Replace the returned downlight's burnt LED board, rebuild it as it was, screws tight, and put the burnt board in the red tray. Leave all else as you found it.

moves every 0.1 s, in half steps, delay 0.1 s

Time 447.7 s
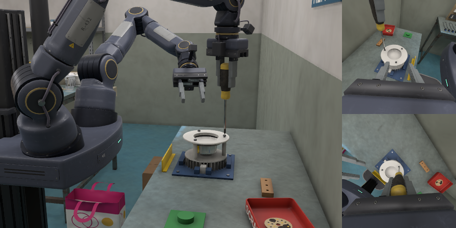C513 R536537503501600501575500434029e465465471 L515554532507557418400500491052e463491634

R498500499500374500500
R496500498500374500500e512508484
R496498498500374500500
R496496498500376500500
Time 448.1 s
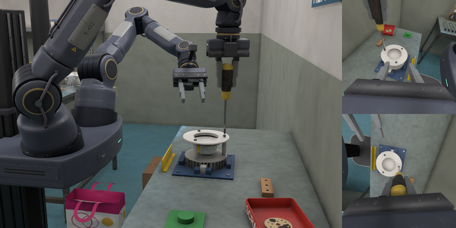C513 R536537503500600501598500517029e468467466 L515554531507557418400500491052e463491634

R499498497498374499500
R499498497501374498500
R496498498500376500500
R496500498500376500500
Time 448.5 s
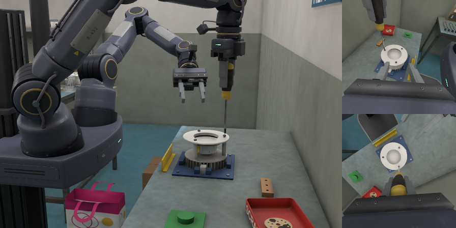C513 R536537503499600501548500588029e470469462 L515554532507557418400500491052e463491634

R496500498500374500500
R496500498500380500500
R498504499500426500500
R498512499500478500500
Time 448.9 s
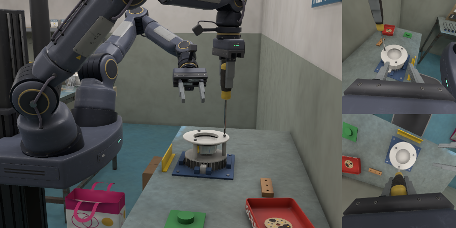C513 R536537503499600500466500594029e473472458 L515554531507557418400500491052e463491634

R496510498500544500500
R496504498501596498500
R498502499501620498500
R498502499502626501500
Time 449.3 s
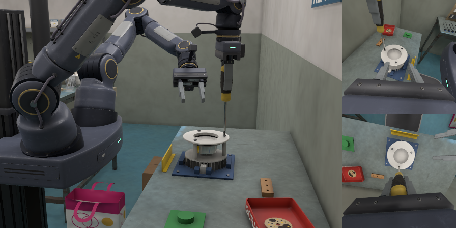C513 R536539503499600500505500600029e472472458 L515554531507557418400500491052e463491634

R498502499502626501500
R498502499500628500500
R497502501500626500500
R498502499500626500500
